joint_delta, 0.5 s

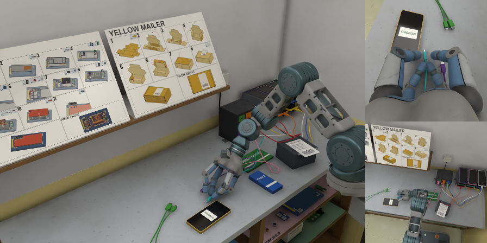R joints 51 44 49 108 -48 20 47, 373 -484 22, 70 2 -72, -38 -84 -39, 20, tips 0 -28 157, 28 0 157, 0 11 157, -11 0 156. Torso joints 578. Base. Camera 1111 220 854, -57 -67 -47, -76 65 -1

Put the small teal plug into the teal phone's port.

R500500500500500500501502t500500500i501500500m500502500r501500501 B500500500
